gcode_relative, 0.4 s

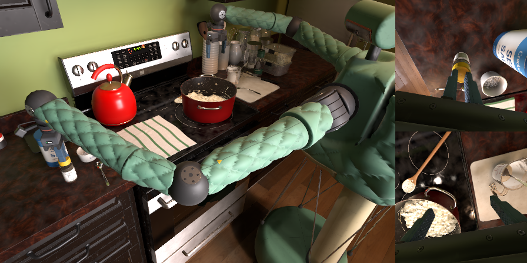R 778 53 1156, 0 0 -100, 0 -100 0, 110. L 624 968 1030, 0 0 -100, 87 -49 0, 14. Camera -168 1075 1628, 59 -56 -59, -68 -74 2

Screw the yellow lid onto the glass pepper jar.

T1 G91 G1 X0.0 Y-1.2 Z0.0
T2 G91 G1 X1.0 Y-0.7 Z-2.7 A-0.2 B0.2 C-13.2 S14.1
